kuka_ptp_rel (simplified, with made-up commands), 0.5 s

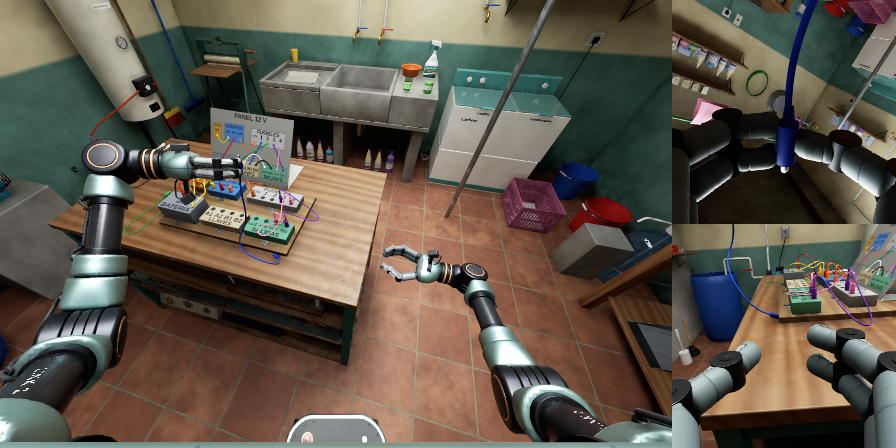R joints 17 16 55 106 -81 -17, 550 -157 120, 31 95 -4, 95 -31 0, 32, tips 0 -25 146, 12 24 147, -12 24 147. L joints 35 31 86 107 -87 -121, 584 204 433, 20 -97 -17, 86 25 -43, 8, tips 0 14 129, 12 -10 130, -12 -11 130. Torso joints 837. Base. Head 0 48. Camera 133 1 747, 67 0 -74, 0 -100 0

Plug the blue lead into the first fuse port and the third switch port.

R: PTP_REL {A1 -0.01, A2 -0.18, A3 -0.58, A4 -0.07, A5 -0.06, A6 -0.62}
R: GRIP(32.1)
L: PTP_REL {A1 4.08, A2 1.60, A3 0.64, A4 4.65, A5 0.36, A6 -0.44}
L: GRIP(0.0)
